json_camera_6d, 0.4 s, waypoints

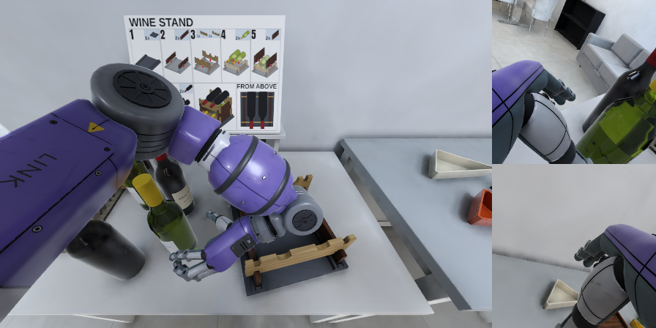R 441 -61 238, 22 46 86, 52 -80 29, 96, tips 15 -12 123, 21 106 124, 4 106 125, -13 107 122. L -109 153 350, -77 10 63, 46 -61 65, 94, tips 15 8 124, 21 -99 126, 4 -102 125, -13 -103 122. Base. Head 0 43. Camera 514, 0 -73 -68
{"right": {"position": [0.441, -0.061, 0.238], "rotation": [-0.826, -0.384, 0.412, 0.520, -0.802, 0.294], "gripper": 0.096, "thumb": [0.015, -0.012, 0.123], "index": [0.021, 0.106, 0.124], "middle": [0.004, 0.106, 0.125], "ring": [-0.013, 0.107, 0.122]}, "left": {"position": [-0.109, 0.153, 0.350], "rotation": [-0.447, -0.788, -0.424, 0.456, -0.608, 0.650], "gripper": 0.094, "thumb": [0.015, 0.008, 0.124], "index": [0.021, -0.099, 0.126], "middle": [0.004, -0.102, 0.125], "ring": [-0.013, -0.103, 0.122]}, "base": [0.000, 0.000, 0.000], "head": [0.001, 0.751]}

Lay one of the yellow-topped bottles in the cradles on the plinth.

{"right": {"position": [0.441, -0.062, 0.239], "rotation": [-0.826, -0.384, 0.412, 0.520, -0.802, 0.294], "gripper": 0.096, "thumb": [0.015, -0.012, 0.123], "index": [0.021, 0.106, 0.124], "middle": [0.004, 0.106, 0.125], "ring": [-0.013, 0.107, 0.122]}, "left": {"position": [-0.154, 0.158, 0.389], "rotation": [-0.447, -0.788, -0.423, 0.457, -0.608, 0.649], "gripper": 0.082, "thumb": [0.015, -0.001, 0.124], "index": [0.021, -0.101, 0.125], "middle": [0.004, -0.095, 0.125], "ring": [-0.012, -0.097, 0.122]}, "base": [0.000, 0.000, 0.000], "head": [0.002, 0.751]}
